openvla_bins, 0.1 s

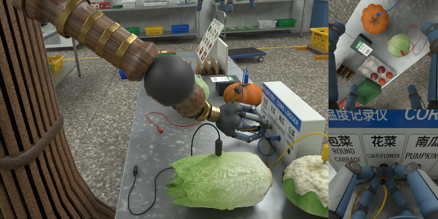R 359 64 1059, 96 25 13, -19 91 -37, 7, tips 0 -13 173, 13 0 173, 0 13 173, -14 0 173. L 256 -433 1215, 5 91 41, -5 41 -91, 195, tips 0 110 179, 110 0 179, 0 -110 179, -110 0 179. Camera 571, -5 -91 -41

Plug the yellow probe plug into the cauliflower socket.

131 128 128 128 128 128 0 128 128 128 128 128 128 128 128 128 128 128 128 128 128 128 128 128 128 255 128 128 128 128 128 128 128 128 128 128 128 128
